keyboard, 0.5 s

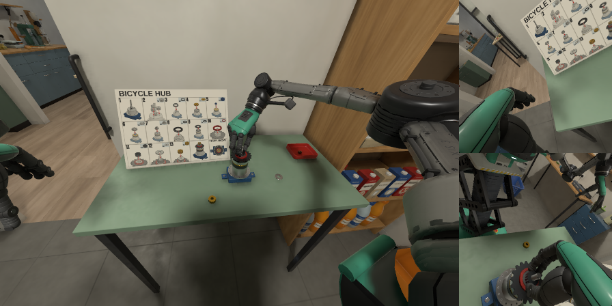R 62 316 430, 1 100 0, -69 1 -72, 17, tips 14 30 124, 24 62 125, 6 63 125, -9 40 59, -21 40 53. L -354 252 178, 0 100 0, 41 0 -91, 96, tips 15 12 123, 21 -106 124, 4 -106 125, -13 -107 122, -28 -104 102. Base. Camera 446, 3 61 79, 100 -6 0

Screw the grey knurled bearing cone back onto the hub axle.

R> s1 e57 x15 index 0 -1 0 ring -1 1 -1 little 0 1 -1
